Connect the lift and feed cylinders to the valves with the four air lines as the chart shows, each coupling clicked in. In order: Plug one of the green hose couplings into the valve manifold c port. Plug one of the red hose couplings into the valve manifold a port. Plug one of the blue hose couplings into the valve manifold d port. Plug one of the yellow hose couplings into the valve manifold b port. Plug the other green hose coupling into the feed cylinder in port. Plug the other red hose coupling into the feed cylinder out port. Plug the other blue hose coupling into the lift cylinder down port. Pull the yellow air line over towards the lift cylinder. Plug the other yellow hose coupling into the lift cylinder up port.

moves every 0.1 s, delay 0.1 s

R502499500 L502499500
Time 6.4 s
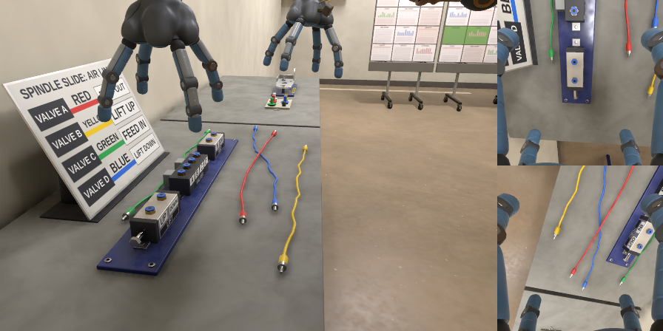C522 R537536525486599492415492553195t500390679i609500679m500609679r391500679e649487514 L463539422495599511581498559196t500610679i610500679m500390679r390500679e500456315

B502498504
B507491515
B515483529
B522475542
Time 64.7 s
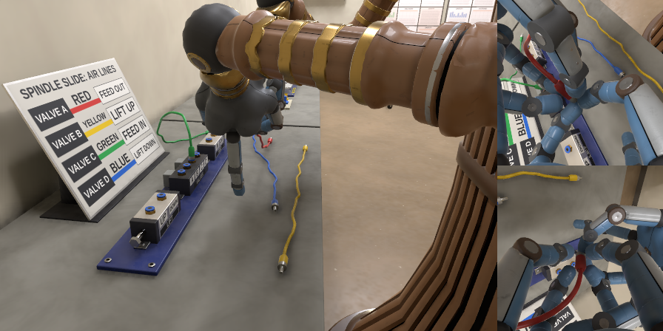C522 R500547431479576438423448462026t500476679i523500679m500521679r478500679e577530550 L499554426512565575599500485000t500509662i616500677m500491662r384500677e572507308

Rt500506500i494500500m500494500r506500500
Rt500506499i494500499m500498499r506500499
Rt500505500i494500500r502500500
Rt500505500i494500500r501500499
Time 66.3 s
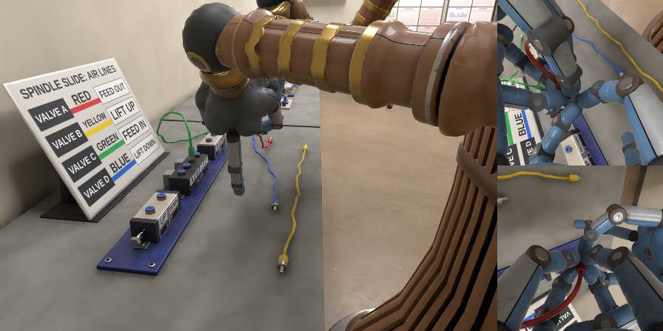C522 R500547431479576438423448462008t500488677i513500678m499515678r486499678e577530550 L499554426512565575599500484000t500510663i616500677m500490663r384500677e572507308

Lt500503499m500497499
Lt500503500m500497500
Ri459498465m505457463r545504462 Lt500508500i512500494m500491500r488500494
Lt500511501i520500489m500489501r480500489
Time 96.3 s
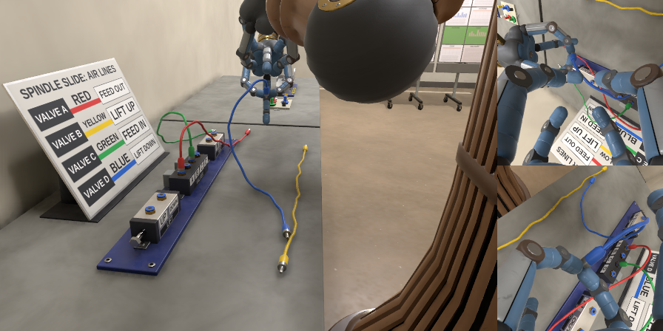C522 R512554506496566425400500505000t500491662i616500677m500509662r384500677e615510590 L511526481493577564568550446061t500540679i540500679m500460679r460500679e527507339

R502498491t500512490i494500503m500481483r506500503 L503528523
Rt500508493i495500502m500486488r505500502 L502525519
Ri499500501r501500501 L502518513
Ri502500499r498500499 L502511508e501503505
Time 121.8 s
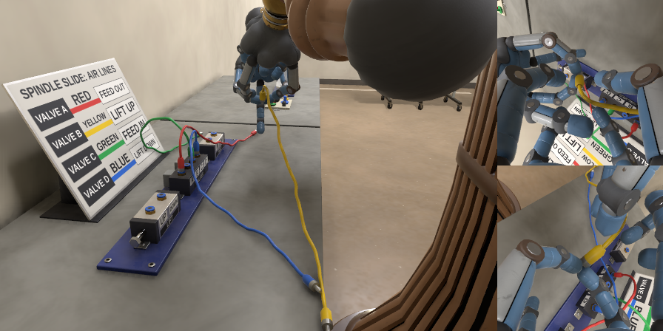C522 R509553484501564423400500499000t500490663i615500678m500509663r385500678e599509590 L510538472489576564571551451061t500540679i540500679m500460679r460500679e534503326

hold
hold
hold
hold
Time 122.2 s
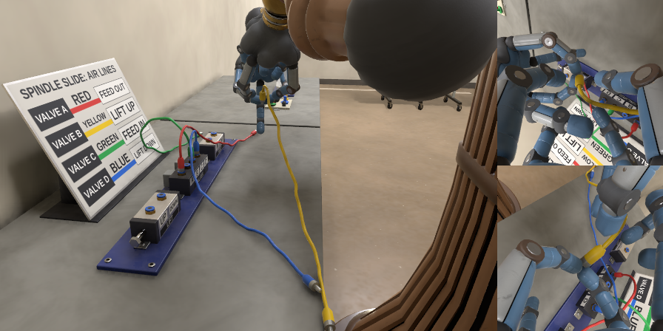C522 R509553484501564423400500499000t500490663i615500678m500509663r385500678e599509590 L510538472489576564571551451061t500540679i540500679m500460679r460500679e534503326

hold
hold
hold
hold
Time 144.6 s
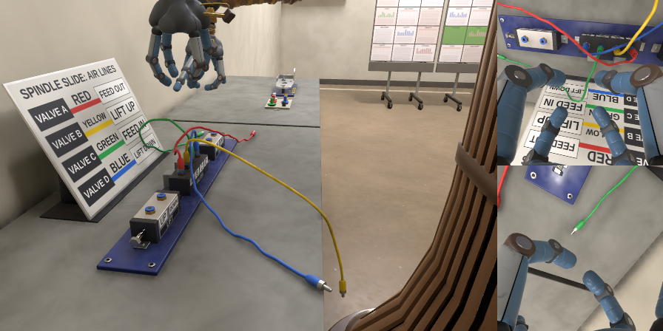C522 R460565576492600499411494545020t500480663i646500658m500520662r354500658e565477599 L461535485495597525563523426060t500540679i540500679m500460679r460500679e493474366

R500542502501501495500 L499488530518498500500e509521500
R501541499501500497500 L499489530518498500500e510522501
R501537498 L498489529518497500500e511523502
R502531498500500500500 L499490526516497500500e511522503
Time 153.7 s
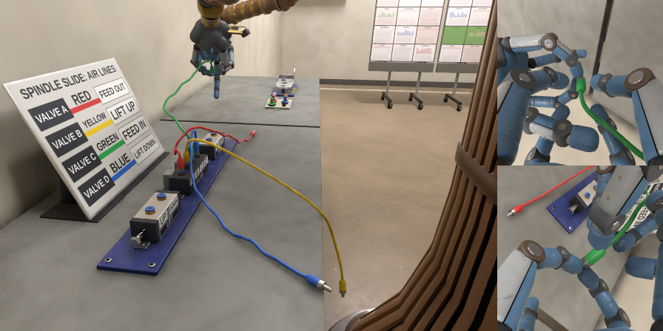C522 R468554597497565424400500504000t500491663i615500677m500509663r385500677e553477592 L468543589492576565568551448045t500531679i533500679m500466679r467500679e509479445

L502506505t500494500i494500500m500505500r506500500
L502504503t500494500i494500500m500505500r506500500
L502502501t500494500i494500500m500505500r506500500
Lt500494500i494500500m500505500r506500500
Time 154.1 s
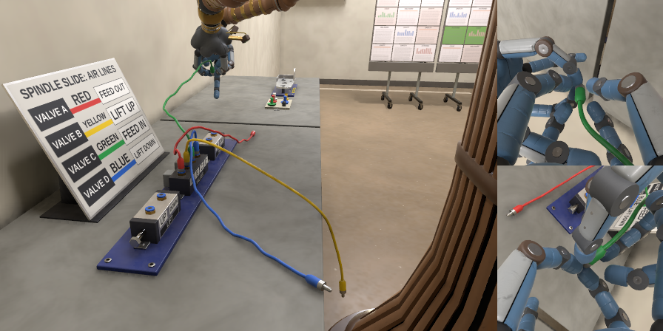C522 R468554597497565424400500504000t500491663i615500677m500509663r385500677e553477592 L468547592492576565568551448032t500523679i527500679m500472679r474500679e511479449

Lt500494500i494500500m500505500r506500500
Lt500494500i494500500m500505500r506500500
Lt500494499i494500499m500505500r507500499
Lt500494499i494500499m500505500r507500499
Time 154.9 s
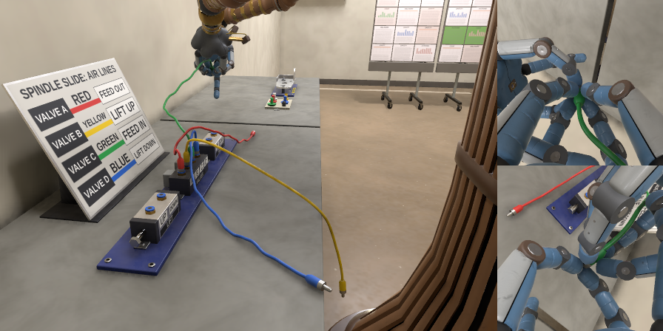C522 R468553597497565424400500504000t500491663i615500677m500509663r385500677e553477592 L468547592492576565568551448013t500516679i516501680m500483679r485500680e511479449

Lt500490494i485499491m500513492r516500491
Lt500478486i467500478m500529479r533500478
Lt500468477i455500464m500541464r545500464
Lt500472481i460500469m500537470r540500469
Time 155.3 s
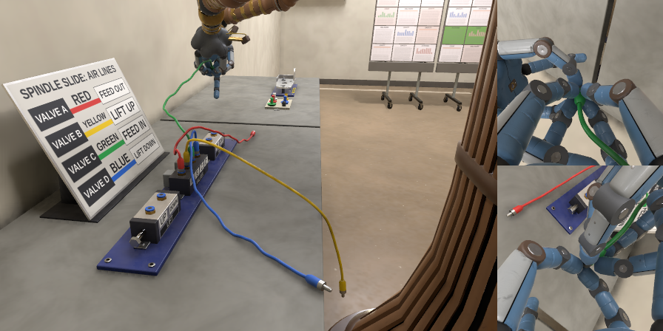C522 R468553597497565424400500504000t500491663i616500677m500509663r385500677e553477592 L468547592492576564568551448009t500514678i515500678m500486678r486500678e511479449

Lt500478486i467501477m500530478r533500477
Rt500511490m500482484
Rt500512490i499500500m500481484
Rt500509492m500485487r501500501
hold
Rr500500501
hold
Rt500511490i501500500m500482484r499500499 L501497497
Rt500510491m500483486
Rt500512489m500480483
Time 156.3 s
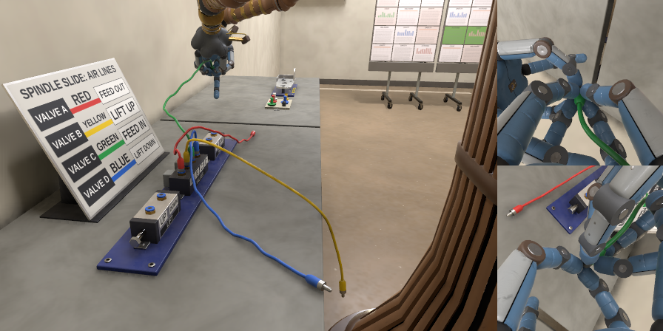C522 R468553597497565424400500504000t500491663i615500677m500509663r385500678e553477592 L468547592492576564568551448008t500514678i514500678m500486678r487500678e511479449

Rt500514487m500477480
Rt500516485m500475476 Lt500476484i465502475m500532476r535500475
Rt500510492m500484487 Lt500473481i461502470m500536471r539500470
Rt500502499m500497498 Lt500470478i458502465m500540466r542500465
Rt500499500m500501500 Lt500469477i456502463m499541464r544501463
Rt500498500m500502500
Rt500497500m499502500
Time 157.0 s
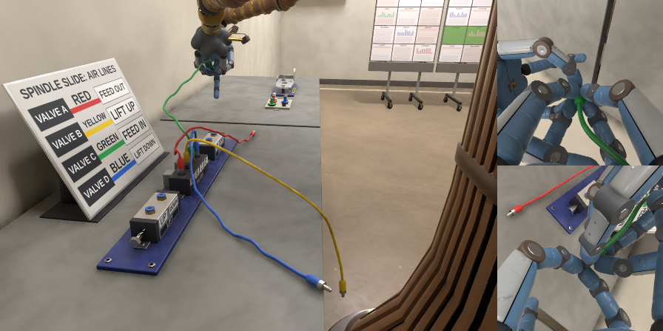C522 R468553597497565424400500504000t500491663i616500677m500510664r384500677e553477592 L468547592492576564568551448008t500514678i514500678m500487678r487500678e511479449

Rt500497500m499503500
Rt500493500i510500495m499508500r490500495
Rt500488500i517500491m500514499r483500491
Ri520500487r483500490
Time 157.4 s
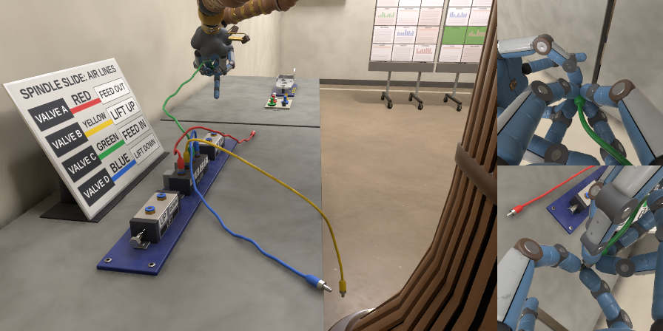C522 R468554597497565424400500504011t500485663i620500675m500516663r380500675e553477592 L468547592492576565568551448007t500514678i514500678m500487678r487500678e511479449

Ri516500489m500506500r484500489
Ri514500489r487500491
Ri507500495r491500493
R504497497i508500494r493500495
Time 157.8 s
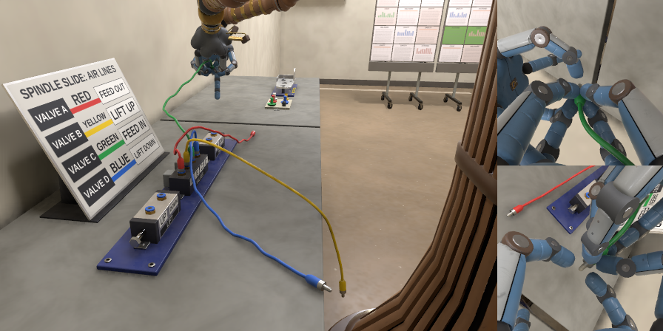C522 R468554597497565424400500504028t500477663i636500665m500524663r359500662e553477592 L468546592492576565568551448007t500514678i514500678m500487678r487500678e511479449

R507495497i509500493r496500497
R512493498i510500492
R517490501i512498490r499500499
R522485504499499501500i513496489
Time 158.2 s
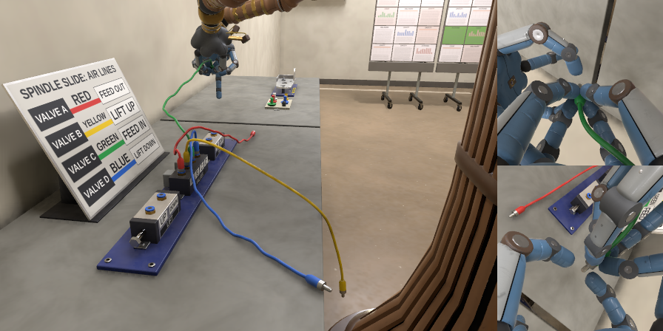C522 R470553598497565424400501505028t500477663i636503666m500524663r354500658e557478594 L468546592492576564568551448007t500514678i514500678m500487678r487500678e511479448

R524478509i515495488
R524474511i517494486 L501501495500501499500e502495506
R521472510497499503500i522494482r498500498 L500502490498501499500
R518476503496500504500i527494476 L499504480496502500500i456503463m500541465r543501464
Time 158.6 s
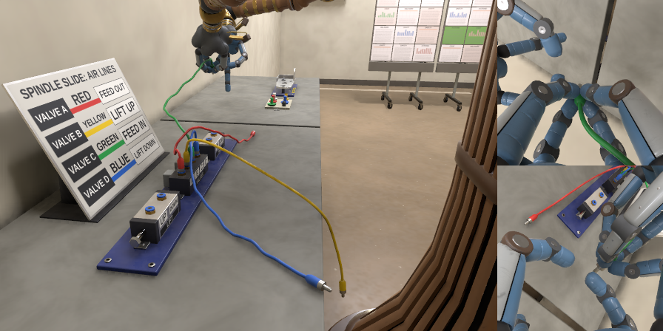C522 R479546602497566425400501505028t500477663i631504669m500524663r356500659e570479601 L469546592492576564568551448007t500514678i514500678m500487678r487500678e510478448

R518482491495500507500i531492471e526508507 L497507465493502499500i456500463r544500462
R519489478493501509500i534491468 L497508454491503499500
R519495466490501511500i535489468r497500497 L495508445489504498500
R519500459489501513500i535483466 L494511440488504497500e485500472
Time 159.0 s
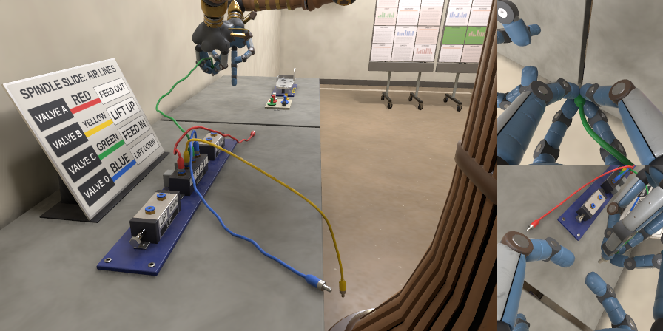C522 R485542595489568428401498512028t500477663i629513670m500524663r356500660e591487604 L470545578489585551565545439007t500513678i514500678m500487678r487500678e503476439

R519503456488500515500i536480464 L492511440488504497500
R519503458488499516500i537478462e533540477 L490510440487504496500
R519502462489497516500i538476460 L489510439486503494500
R518500470490495515500i538475459 L486510439485502493500
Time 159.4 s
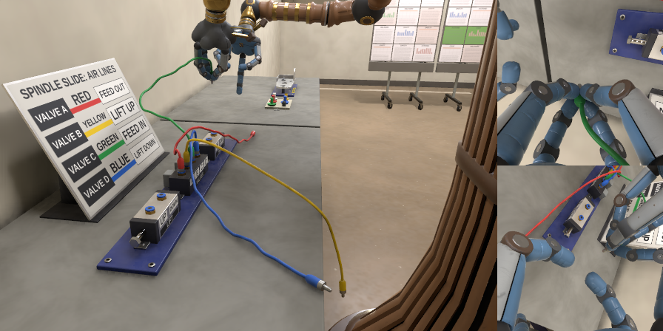C522 R488546578477564427403490522028t500477663i632517668m500524663r356500660e605499599 L471547558487592536561536430007t500513678i514500678m500487678r487500678e498475429

R516498481490494513500i539473457 L484510438485502492500e491494482
R514496493489494511500i536469462 L483512438485501491500
R512495500i534474460 L486513442487501490500
R503500497i498503502 L502513456489502492500
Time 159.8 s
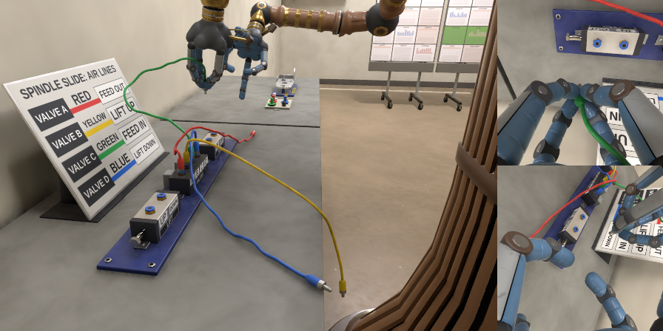C522 R493547568471559425404484524028t500477663i658488644m500524663r356500660e614509591 L467551530487598512559518421007t500513678i514500678m500487678r487500678e493473417

Ri492512510 L505519467491501496500e501506494
Ri490512512 L508526478494501497500e503508500
Ri492507509 L509530488497501498500e506512503
Ri497503503 L508529495e507513506
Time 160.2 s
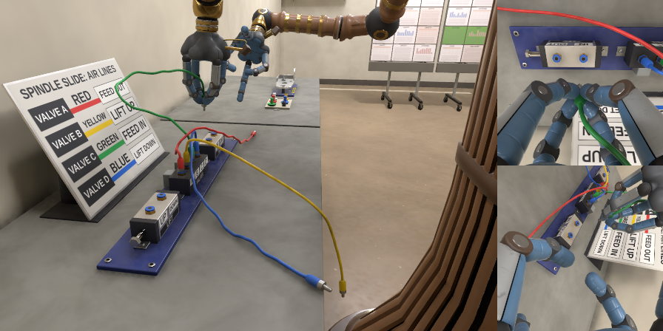C522 R493547568471554421404479521028t500477663i649498655m500524663r356500660e613510590 L469561517492600502558506419007t500513678i514500678m500487678r487500678e494477414

Ri498502501 L506524498
L503517498
L501511498
L501506498
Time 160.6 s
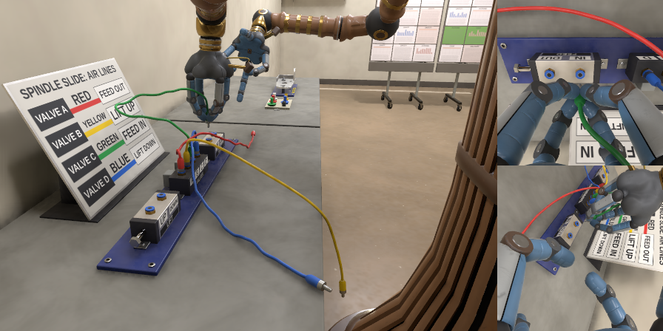C522 R493547568471554421404479521028t500477663i645500658m500524663r356500660e613510590 L471570517492600501558506419007t500513678i514500678m500487678r487500678e496480414

Ri501500500
hold
hold
hold
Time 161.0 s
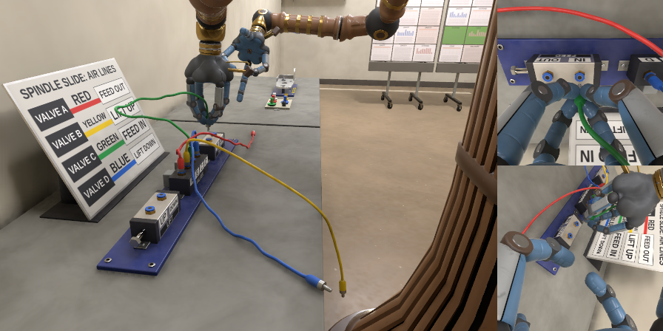C522 R493547568471554421404479521028t500477663i647500656m500524663r356500660e613510590 L471572517492600501558506419007t500513678i514500678m500487678r487500678e496481415

L501499499
L501500500
hold
hold
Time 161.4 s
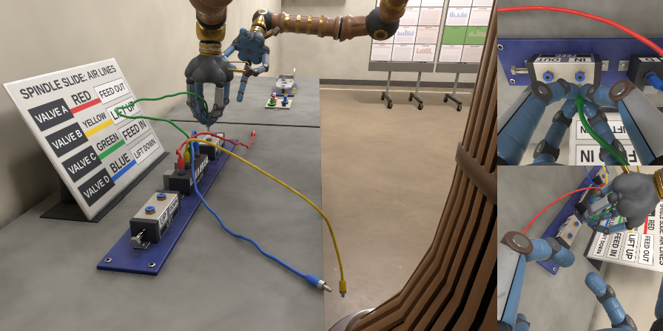C522 R493547568471554421404479521028t500477663i646500657m500524663r356500660e613510590 L471572517492600502558506419007t500513678i514500678m500487678r487500678e496481415

hold
L501501498
L501503498499500500500
L501506498
L501507499499500501500
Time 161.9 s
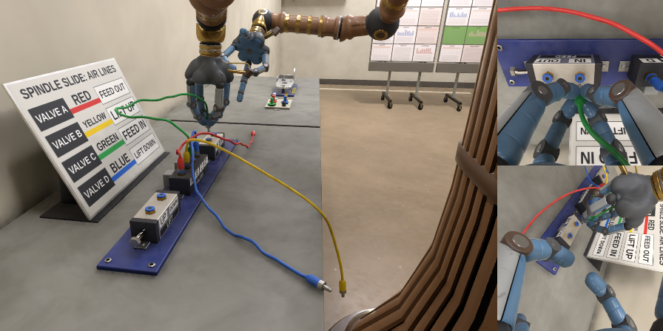C522 R493547568471554421404479521028t500477663i646500657m500524663r356500660e613510590 L471573517493600501558505418007t500513678i514500678m500487678r487500678e497482415

L501507499
L501507499
L500507498500499500500
L500506498
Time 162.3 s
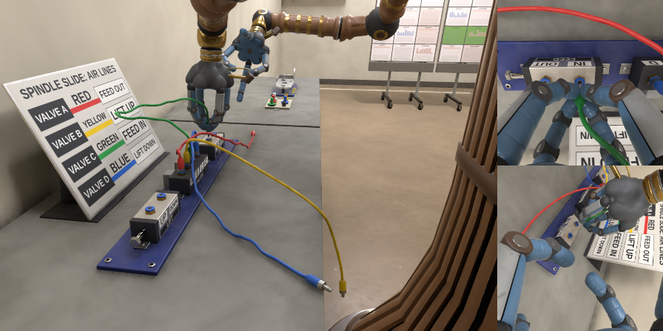C522 R493547568471554421404479521028t500477663i646500657m500524663r356500660e613510590 L471577517492600500558504418007t500513678i514500678m500487678r487500678e498483417

L501504499
L501503499
hold
L501502498
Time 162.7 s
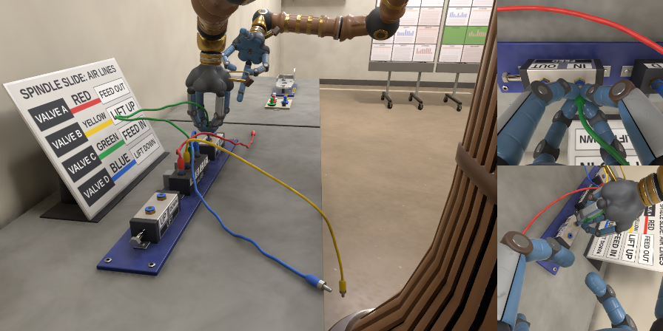C522 R493547568471554421404479521028t500477663i646500657m500524663r356500660e613510590 L471579517492600500558504419007t500513678i514500678m500487678r487500678e499484418

hold
hold
L500505499
L500509499
L501511498
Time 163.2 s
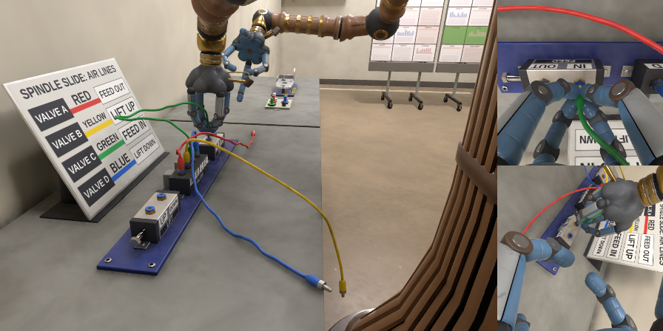C522 R493547568471554421404479521028t500477663i646500657m500524663r356500660e613510590 L471580517492600500558504419007t500513678i514500678m500487678r487500678e499485418

L501512498e503502507
hold
L500508499
hold
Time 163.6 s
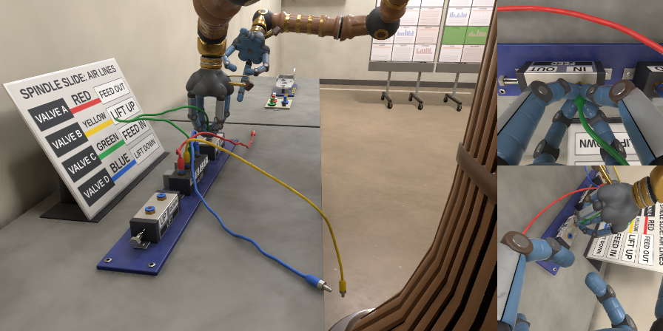C522 R493547568471554421404479521028t500477663i646500657m500524663r356500660e613509590 L471581517492600500558504419007t500513678i514500678m500487677r487500678e499484419

hold
L500502498
L500498498
L500497498
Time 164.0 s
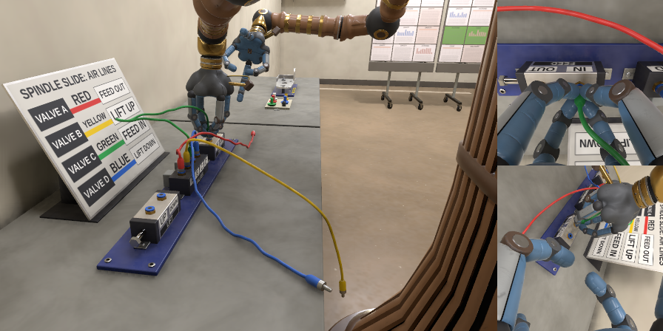C522 R493547568471554421404479521028t500477663i646500657m500524663r356500660e613510590 L471581517492600500558504419007t500513678i514500678m500487678r487500678e499484418

hold
hold
hold
Lt500487490i476500483m500520485r524500483
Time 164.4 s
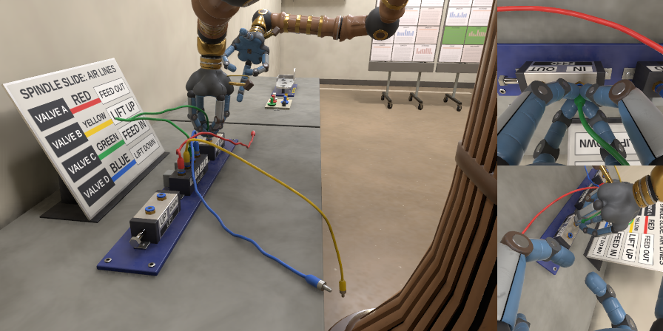C522 R493547568471554421404479521028t500477663i646500657m500524663r356500660e613510590 L471581517492600500558504419007t500513678i514500678m500487678r487500678e499484418

Lt500511499i508500501m500492501r492500501
Lt500511499
Lt500512498i508500500m500492500r492500500
L501498499t500512498i508500500m500492500r492500500
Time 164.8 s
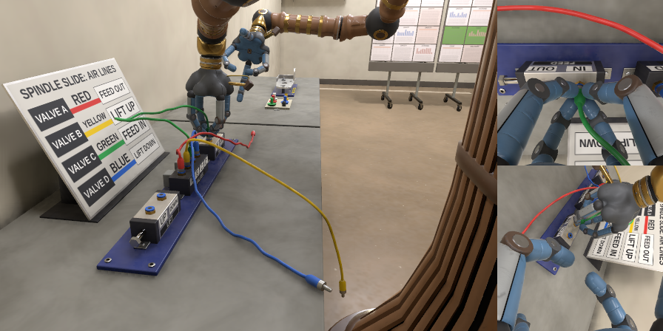C522 R493547568471554421404479521028t500477663i646500657m500524663r356500660e613510590 L471581517492600500558504419018t500520676i518500678m501483677r484500678e499484418

Lt500517501i508500500m500492500r492500500
Lt500518504i508500500m500492500r492500500
Li508500499m500492499r492500499
Li509500499m500491500r492500499
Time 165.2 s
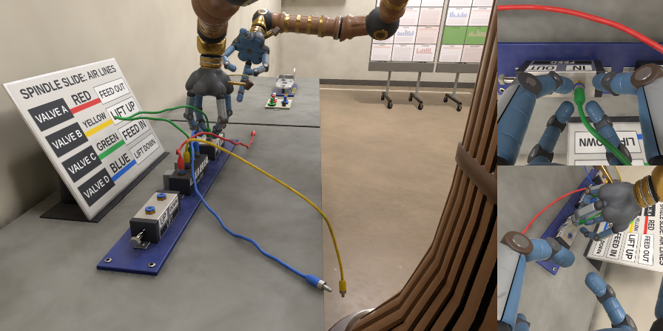C522 R493547568471554421404479521028t500477663i646500657m500524663r356500660e613510590 L471581517492600499558504419050t500542678i528500678m501472677r473500678e499484418

Li510500500m500489501r490500500
Li513500502m500487502r488500502
Lr488500502
hold
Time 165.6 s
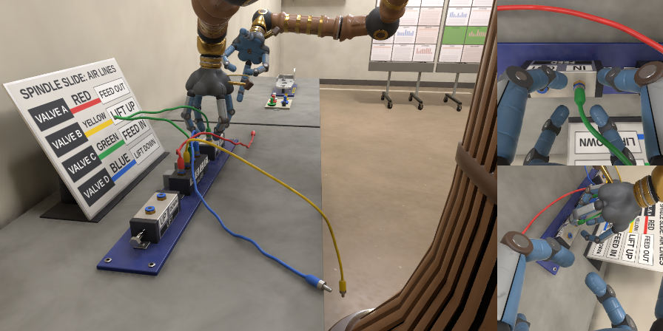C522 R493547568471554421404479521028t500477663i646500657m500524663r356500660e613510590 L471581517492600499558504419066t500545679i541500678m501460678r462500678e499484418

L501498499
L501495499
L501490499
L501480498r499500500
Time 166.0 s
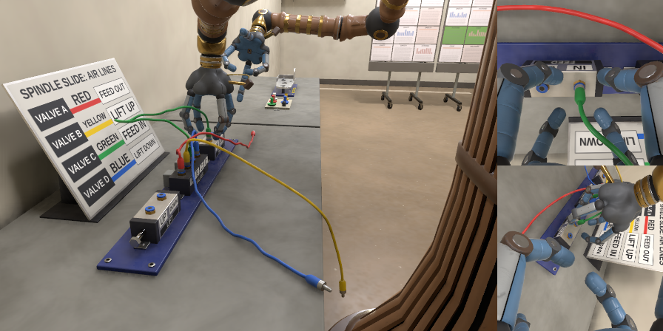C522 R493547568471554421404479521028t500477663i646500657m500524663r356500660e613510590 L471580517492600500558504419070t500545679i544500679m501456679r456500679e498484418

L501471498
L501462499e490481499
L501456498
L501452499
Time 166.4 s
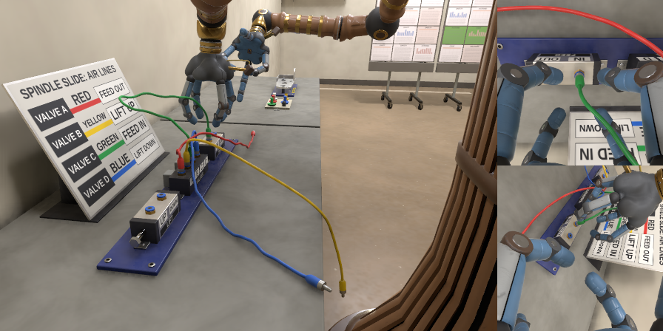C522 R493547568471554421404479521028t500477663i646500657m500524663r356500660e613510590 L471566517492600500558505419070t500545679i544500679m501456679r456500679e494477415

L501451499
L501450499e491476502
L501450499e491473503
L501449499
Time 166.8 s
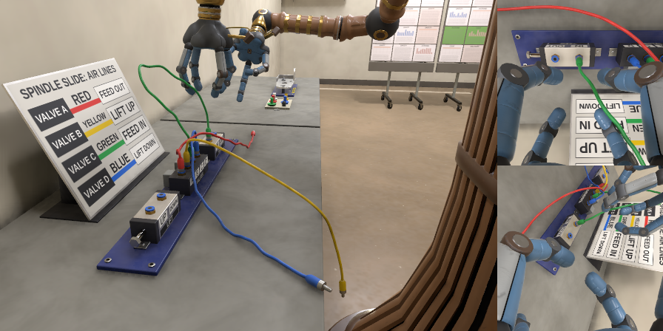C522 R493547568471554421404479521028t500477663i646500657m500524663r356500660e613510590 L471545517492600500558505419070t500545679i544500679m501456679r455500679e490467413

L502450499
L501450499
L501452499e495474506
L501457499
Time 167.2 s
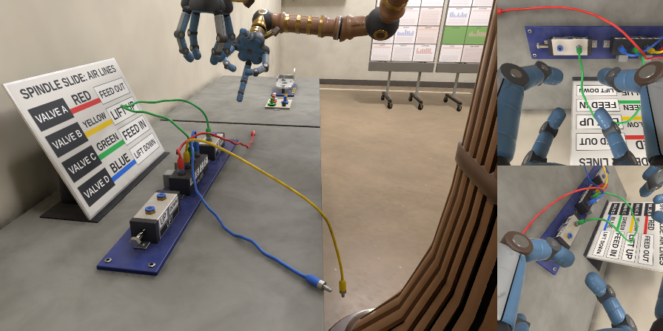C522 R493547568471554421404479521028t500477663i646500657m500524663r356500660e613510590 L471523517492600500558505419070t500545679i544500679m501456679r455500679e487457413

L501464499
L502476498
L501485498
L501494498
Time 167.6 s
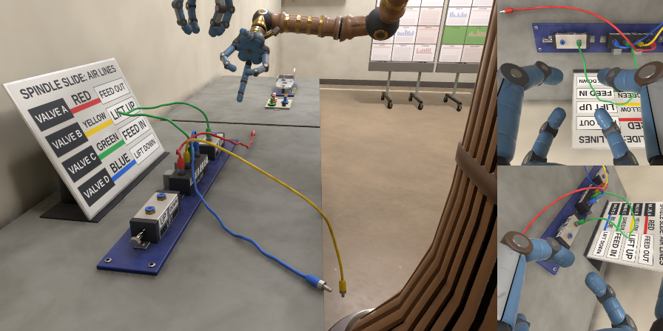C522 R493547568471554421404479521028t500477663i646500657m500524663r356500660e613510590 L471509517492600500558505419070t500545679i544500679m501456679r455500679e486451413

L501498499
hold
hold
hold
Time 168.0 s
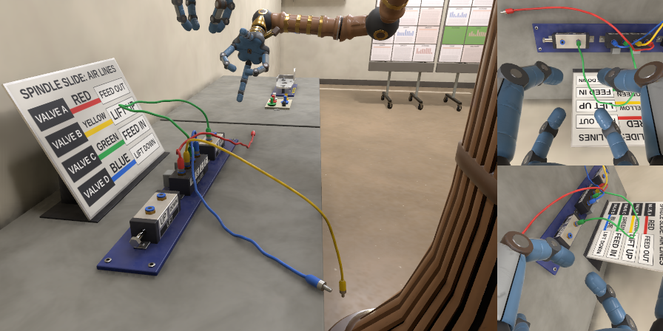C522 R493547568471554421404479521028t500477663i646500657m500524663r356500660e613510590 L471509517492600500558504419070t500545679i544500679m501456679r455500679e486451413

hold
hold
hold
hold
